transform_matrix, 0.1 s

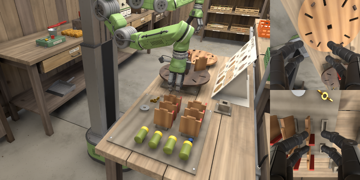R 496 -284 943, 0 1 -100, -4 100 1, 26, tips 18 -21 147, 18 21 147, -18 21 146, -18 -21 146. L 401 443 1027, -5 -13 -99, 94 -34 0, 50, tips 18 33 147, 18 -33 147, -18 -33 147, -18 33 147. Base. Camera 680 -1100 1414, -37 77 -52, 90 44 1
right matrix: -0.999 -0.044 0.002 0.496 -0.043 0.999 0.009 -0.284 -0.003 0.008 -1.000 0.943; gripper: 0.026; thumb: 0.018 -0.021 0.147; index: 0.018 0.021 0.147; middle: -0.018 0.021 0.146; ring: -0.018 -0.021 0.146
left matrix: 0.341 0.939 -0.050 0.401 0.930 -0.345 -0.128 0.443 -0.138 -0.003 -0.990 1.027; gripper: 0.050; thumb: 0.018 0.033 0.147; index: 0.018 -0.033 0.147; middle: -0.018 -0.033 0.147; ring: -0.018 0.033 0.147
base: 0.000 0.000 0.000

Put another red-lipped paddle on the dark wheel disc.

right matrix: -1.000 -0.002 0.005 0.494 -0.002 1.000 0.006 -0.305 -0.005 0.006 -1.000 0.939; gripper: 0.025; thumb: 0.018 -0.020 0.147; index: 0.018 0.020 0.147; ring: -0.018 -0.020 0.146
left matrix: 0.341 0.939 -0.051 0.401 0.930 -0.345 -0.129 0.442 -0.138 -0.003 -0.990 1.027
